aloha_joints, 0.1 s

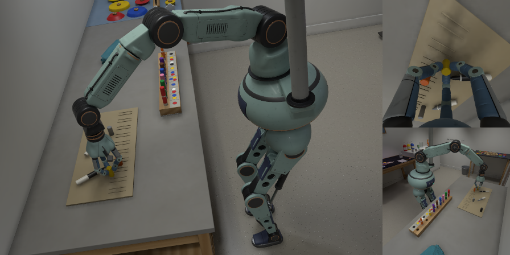R joints -22 61 61 -3 52 23, 589 249 826, 0 0 -100, 100 1 0, 17, tips 0 -16 147, 14 8 147, -14 8 147. Torso joints 300. Base. Camera 226 1161 1720, 4 -77 -64, -99 5 -13
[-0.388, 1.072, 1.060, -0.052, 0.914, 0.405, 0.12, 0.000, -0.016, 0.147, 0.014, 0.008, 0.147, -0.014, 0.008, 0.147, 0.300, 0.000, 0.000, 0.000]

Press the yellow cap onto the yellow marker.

[-0.388, 1.072, 1.059, -0.052, 0.914, 0.405, 0.00, 0.000, -0.008, 0.142, 0.002, 0.001, 0.140, -0.002, 0.001, 0.140, 0.300, 0.000, 0.000, 0.000]
